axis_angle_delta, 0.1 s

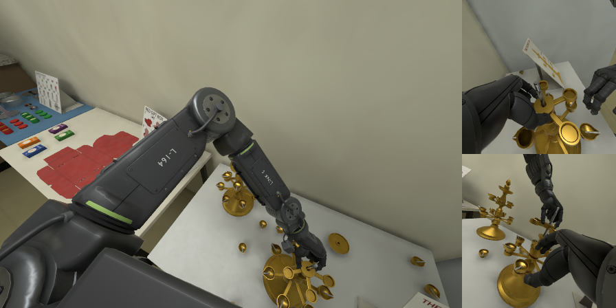R 140 -141 922, 45 27 -85, 89 -16 42, 50, tips 13 8 105, 20 70 105, 5 70 105, -9 34 56, -18 33 50. L 269 -156 978, -43 -7 -90, -15 99 0, 17, tips 13 -20 104, 13 -62 105, 5 -38 53, -8 -36 47, -18 -36 43. Base. Camera 129 23 1513, 66 22 -72, 32 -95 0

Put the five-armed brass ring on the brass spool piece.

right position: 0.0 0.0 0.0; rotation: 0.67 -0.74 0.03 0.1; gripper: 5.0; index: 0.0 0.0 0.0; middle: 0.0 0.0 0.0; ring: 0.0 0.0 -0.1; little: 0.1 0.0 -0.1
left position: -0.1 0.1 -3.0; rotation: -0.02 -0.91 0.42 0.2; gripper: 0.2; thumb: 0.5 -3.7 -1.7; index: 0.6 3.6 -1.7; middle: 0.0 0.0 0.0; ring: 0.0 0.0 0.0; little: 0.0 0.0 0.0
base: 0.0 0.0 0.0
